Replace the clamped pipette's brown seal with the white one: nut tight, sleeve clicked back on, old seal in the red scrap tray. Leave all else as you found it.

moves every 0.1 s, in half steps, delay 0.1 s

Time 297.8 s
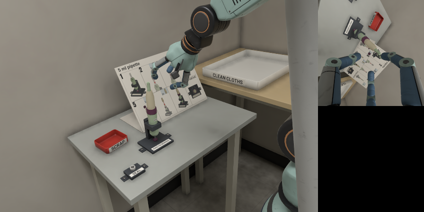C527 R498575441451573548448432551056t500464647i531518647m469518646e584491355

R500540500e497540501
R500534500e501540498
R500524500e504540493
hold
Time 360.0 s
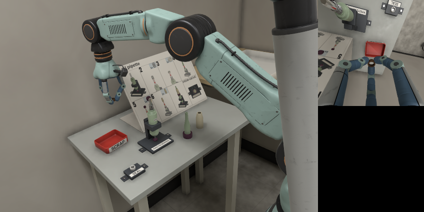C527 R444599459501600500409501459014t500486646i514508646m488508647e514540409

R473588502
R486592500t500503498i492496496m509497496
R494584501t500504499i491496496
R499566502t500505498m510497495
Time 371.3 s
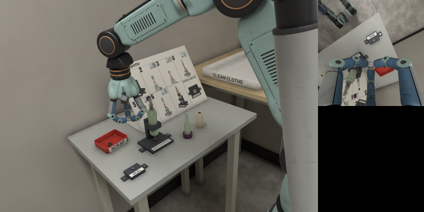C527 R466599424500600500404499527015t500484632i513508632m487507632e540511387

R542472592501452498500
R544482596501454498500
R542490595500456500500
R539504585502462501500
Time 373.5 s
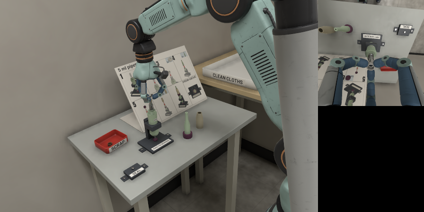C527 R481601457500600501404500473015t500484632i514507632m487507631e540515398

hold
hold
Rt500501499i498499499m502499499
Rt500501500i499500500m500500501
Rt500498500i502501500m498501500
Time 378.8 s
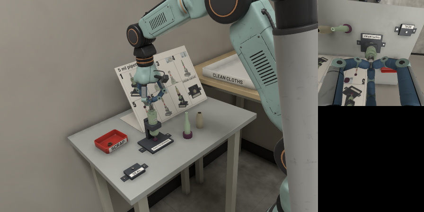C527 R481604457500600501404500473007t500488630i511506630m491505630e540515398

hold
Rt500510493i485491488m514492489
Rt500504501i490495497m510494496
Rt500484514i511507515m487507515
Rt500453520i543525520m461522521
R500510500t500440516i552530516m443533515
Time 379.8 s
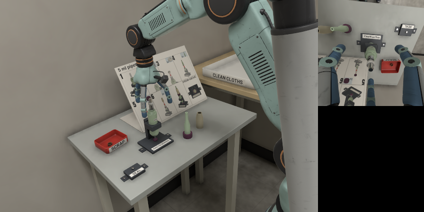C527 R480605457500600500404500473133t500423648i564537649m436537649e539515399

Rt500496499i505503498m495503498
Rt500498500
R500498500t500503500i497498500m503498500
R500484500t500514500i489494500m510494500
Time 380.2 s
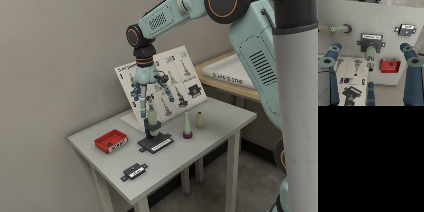C527 R481604457500600500404500473142t500417647i570541646m429541647e539515399

R500468500t500512500m510494500
R504454500500498500500t500510500i490494500m509495500
R509448501500494500500t500506500i490494500m509495500
R520456505500482500500t500505500i490494500m510495500
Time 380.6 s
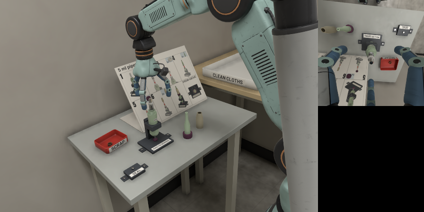C527 R481596457500600501404500472119t500432647i558534647m441534647e541514397

R532472508500472500500t500505500i490494500m509495500
R543488510500464500500t500506500i490494500m509494500
R549500512500460500500t500508500i490494500m509494500
R554504512498458499500t500508500i490494500m510494500
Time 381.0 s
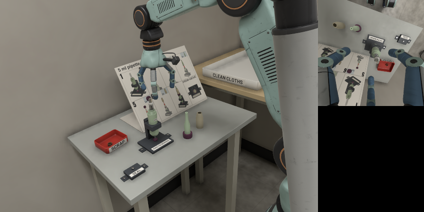C527 R489591459499600501413500451096t500439647i545526647m452527647e545512395

R558506513498454499500t500509500i490494500m510494500
R556510512500452500500t500509500i490494500m510494500
R558514513500450500500t500509500i489494500m511494500
R554520512501450498500t500511500i491495500m511494500
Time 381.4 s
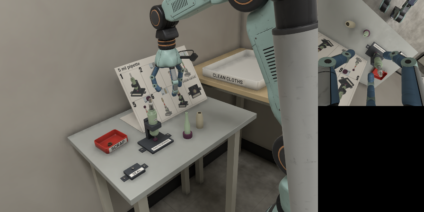C527 R501593461499600500436499423071t500450647i534519647m464520647e550509393

R549528512501450498500t500512500i495497500m505497500
R540538508500454500500t500512500i497498500m505497500
R531548507500458500500t500504499i497498499m504498499
R520556505501462498500t500512496i483490493m518490493
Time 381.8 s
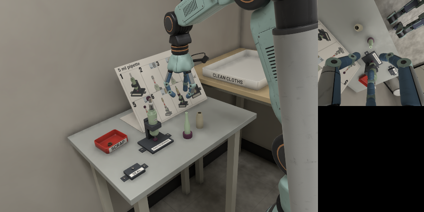C527 R511600464499600500468500405050t500464647i527515647m472516647e552508392

R511558502501470498500t500503499i497498499m503498499
R504550500500476500500t500513497i487493495m513493495
R500532500500486500500t500500502i509505503m492505503
R500520500500492500500i508505503
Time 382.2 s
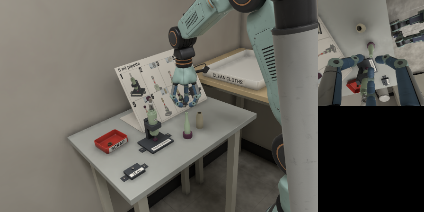C527 R514611464500600500488500401026t500474644i516509643m484509643e551510396

R500510500
R500504500
hold
hold
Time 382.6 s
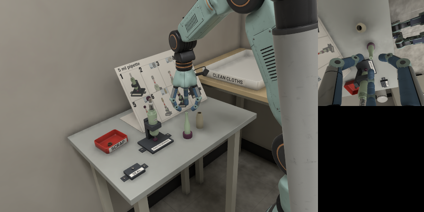C527 R514614464500600500491500400043t500470647i526515647m474515646e550511397

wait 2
R500518500500498500500
R498540499
R498558499
R500568500
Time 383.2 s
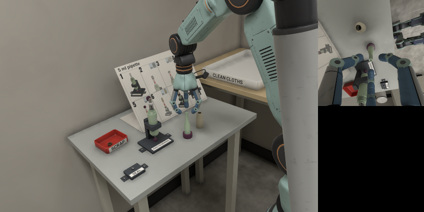C527 R514618464500600500492500400043t500470647i526515647m474515646e549512398

R500572500
R500568500
R501552498
R500536500
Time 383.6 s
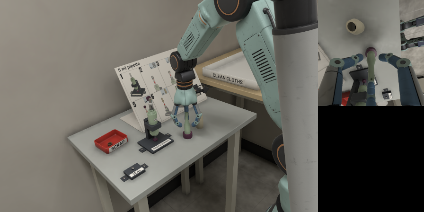C527 R513633464500600499492499400043t500470647i526515647m474515646e545516405

R500520500
R500508500
R500502500
hold
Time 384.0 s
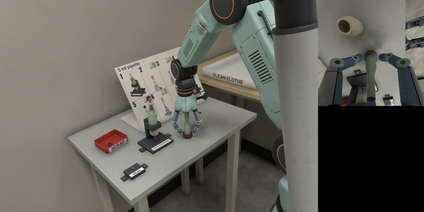C527 R513638464500600500492500400043t500470647i526515647m474515646e544518407

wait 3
Rt500505500i496497500m504498500
hold
Rt500505500i495497500m504498500
Rt500505500i495498500m504497500
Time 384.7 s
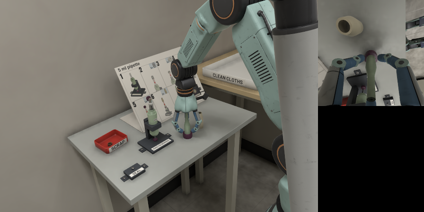C527 R513638464500600500492500400036t500475647i523513647m477513646e544518407

Rt500505500i495498500m504497500
Rt500505500i495497500m504497500
Rt500505500i495497500m504498500
Rt500505500i495497500m504498500
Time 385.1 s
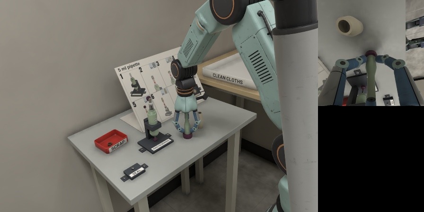C527 R513638464500600500492500400024t500481647i517510647m482510647e544518407

Rt500505500i495497500m504498500
Rt500502499i497498498m502499499
Rt500505497i493495496m506496497
Rt500507496i491494494m509495495
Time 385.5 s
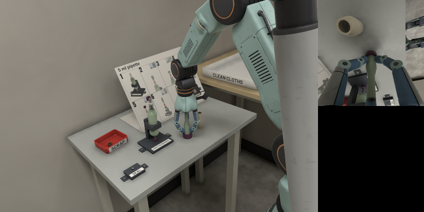C527 R513638464500600500492500400021t500483647i515509647m483510647e544518407

R500494500
R500484500
R500472500503500499500t500505498i493496497m506496497
R500462500t500504498i494497497m505497498
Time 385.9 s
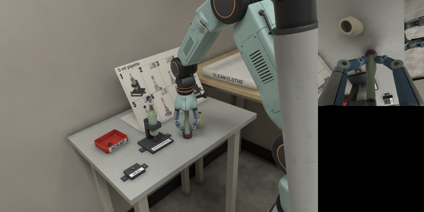C527 R513636464500600500492500400019t500483647i515508646m484509646e544517407

R500442500
R500422500
R500406500
R500398500
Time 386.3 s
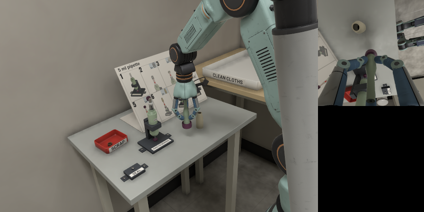C527 R513621464500600501492501400020t500483646i515509646m484510646e548513400

R500392500t500506498i492496497m506496497
R500392500i492496496m507495496
R494398499498498499500t500507497i491495496m508495496
R487396499
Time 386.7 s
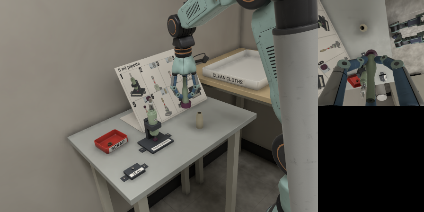C527 R514598464500600501492501400019t500483647i515509646m484509646e553508392

R466408493498494499500
R437432484500486500500
R411458480500480500500
R401484478498480499500
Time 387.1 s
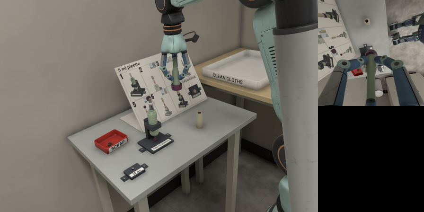C527 R503580461500600501499501400019t500483646i515509646m484509646e553507390

R401504478497480501500
R408514478499480502500
R435522483501486503500
R471528494501494503500
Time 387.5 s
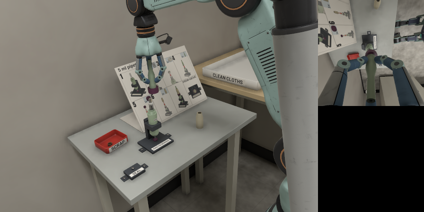C527 R483581457501600501514500401019t500483646i515509646m484509646e544512395

R496524500t500505498i493496497m506496497
R500514500i494497498m505497498
R500506500t500504498
Ri494496497
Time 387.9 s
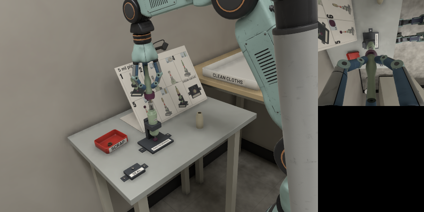C527 R481585456500600501516501401020t500483646i515509647m484509646e543513395

hold
hold
hold
hold
R499512502499500497500
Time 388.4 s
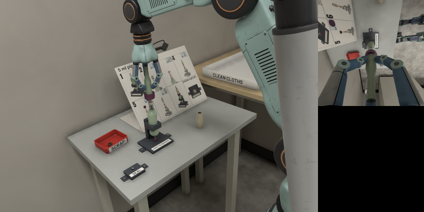C527 R481585456500600501516501401020t500483646i515509647m484509646e543513395

R500524504500500496500
R501532503
R500532500
R500524500
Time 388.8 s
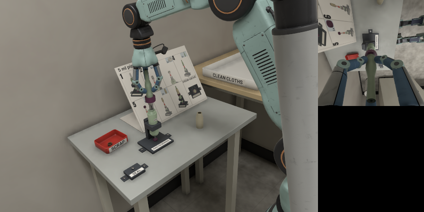C527 R481590457502600501516501401020t500483646i515509647m483509646e541514397

R500520500
R500520500
R500522500
R500522500
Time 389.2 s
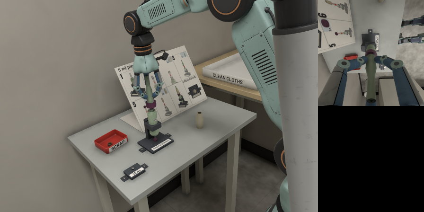C527 R481595457502600501516501401020t500483646i515509647m483509646e541514397

R501522498
R501520498
R500516500
hold
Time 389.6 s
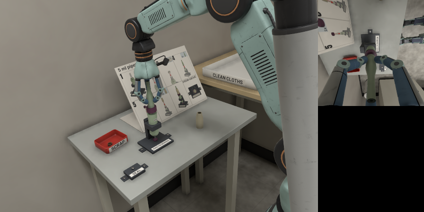C527 R481600457502600501516501401020t500483646i515509647m483509646e540515398

R500502500
hold
hold
Rt500502499i497499499m503498499
Rt500500499i499500500m501500500
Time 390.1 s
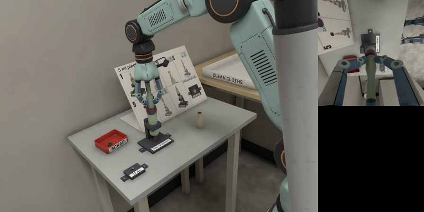C527 R481601457502600501516501401020t500483646i515509647m483509646e540515398

Rt500498500i502501500m498501500
Rt500496500i504502500m496502500
Rt500489500i510506499m490505499
Rt500486500i513508500m488507500
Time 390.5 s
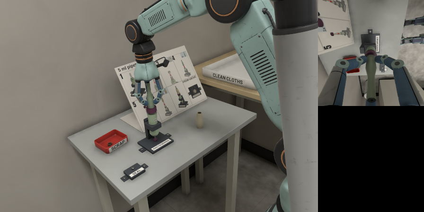C527 R481601457502600501516501401024t500480646i517510647m482510646e540515398

Ri510506500m491505500
hold
hold
hold
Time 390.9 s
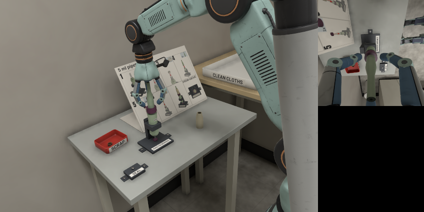C527 R481601457502600501516501401050t500467646i529517647m471516646e540515398

R499502502494500499500
R501502503483500497500
R499504506473500498500
R499506506467500496500
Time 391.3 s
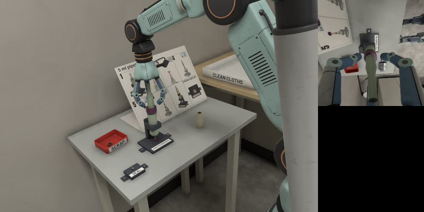C527 R481601457503600495516495401051t500466646i529517647m471517646e538517400

R499508506461500495500
R500510507457500494500
R500516507458500495500
R499524506464502497500
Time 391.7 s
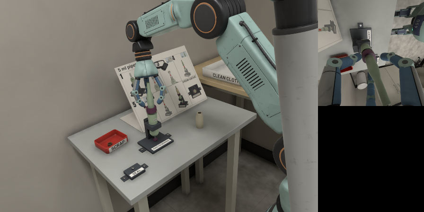C527 R481602457506594468515467407052t500466646i529517647m470517646e532527413

R498528503476502497500
R500528500
R501520498
R501510498
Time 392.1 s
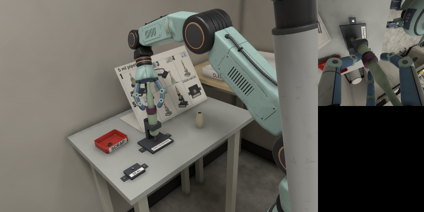C527 R481608458508586450513450415052t500466646i529517647m470517646e528537421

R500506500
hold
hold
hold
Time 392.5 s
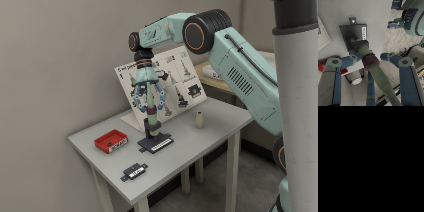C527 R481609458508587451513450414052t500466646i529517647m470517646e528538421

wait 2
Rt500505500i495497500m504498500
hold
Rm504498500
Rt500504500i495497500m504498500
Rt500505500i495497500m504498500
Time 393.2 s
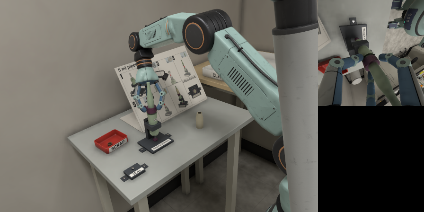C527 R481609458508587451513450414043t500471646i525515647m474515646e528538421

Rt500499500i495497500m504498500
Rt500499500i500500499m501500500
Rt500505498i495497497m504498498
Rt500511497i489494495m509495496
Rt500515495i483490492m515491493
Ri482490492m516491493
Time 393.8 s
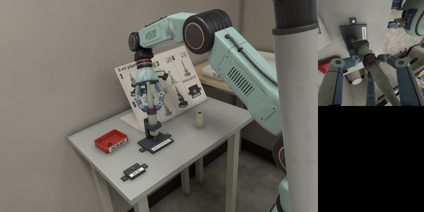C527 R481609458508587451513450414036t500474646i522513646m477513646e528538421

hold
R500498500500512500500
R503498499500536500500
R506498499500562500500
R507498497497586501500
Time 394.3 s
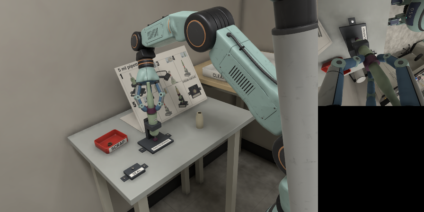C527 R481609458502587451503451413034t500475646i522512646m478513646e530535421

R508498495499602502500
R508498495500608500500i481493491
R507498493500610500500
R505498492500612500500
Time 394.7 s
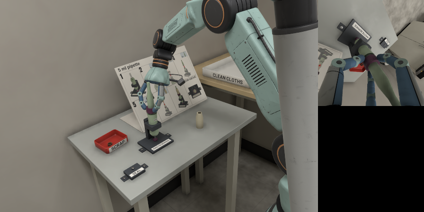C527 R481609458468587462445450433034t500475646i522511646m478512646e541522412

R504500490500612500500
R501500491500608500500
R501498491500600500500
R498498492500582500500
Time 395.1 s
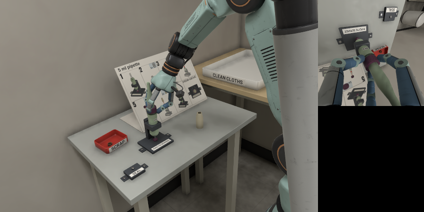C527 R482609457450587499413450497034t500475646i522512646m478512646e551509394

R499498494500570500500
R498498496500564500500
R498498496500556500500
R495498497500550500500
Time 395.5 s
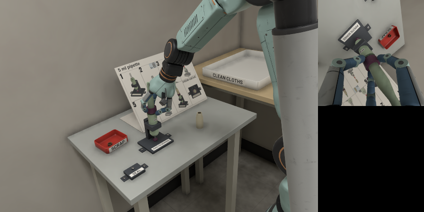C527 R482609456458587526425451544034t500475646i522513646m478513646e554506385

R495498497499548502500
R497498498501550503500
R495500497500554500500
R494498499500560500500t500510496i481492492m516492492
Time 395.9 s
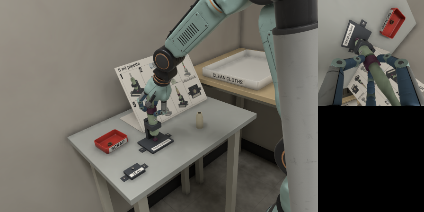C527 R481609456470587539447451569034t500475646i522512646m478513646e554506384

R496498500502564501500
R493498500502570501500
R492498502502590501500
R492498502502606501500
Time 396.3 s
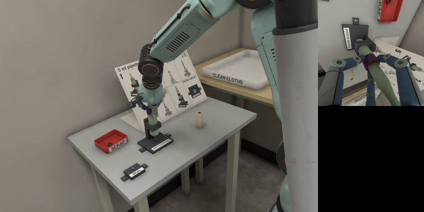C527 R481609456491587548484451586034t500475646i521513646m477512646e548508386

R491500504503612499500
R491498506501612498500
R493498507501612498500i482493492m517493492
R495500508503612499500
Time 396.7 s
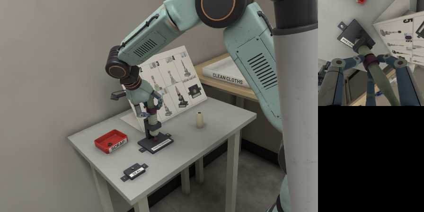C527 R480609456529587540551451571034t500474646i521512646m477512646e531518394

R496500510503608499500
R497500508500600500500
R500500507500580500500
R501498506500556500500
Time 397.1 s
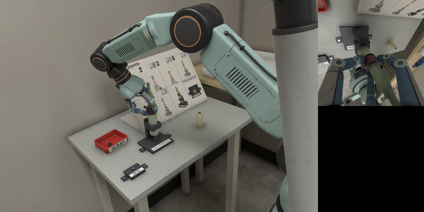C527 R480609457549587507586450512034t500475646i521513647m477512646e519533405

R501498503498530499500
Rm518493492
hold
hold
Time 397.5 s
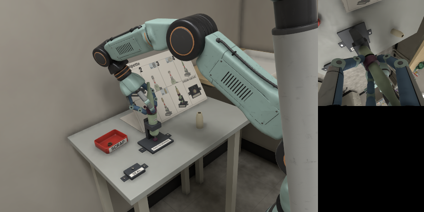C527 R480609457549587494586450490034t500475646i521513647m477513646e517537410

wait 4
Rt500507498i487495495m513495495
R503496499t500502500i496498499m504499499
Rt500499500i501501500m499501500
R500498500t500497500i503502500m497502500
Rt500496499i505504499m496503499
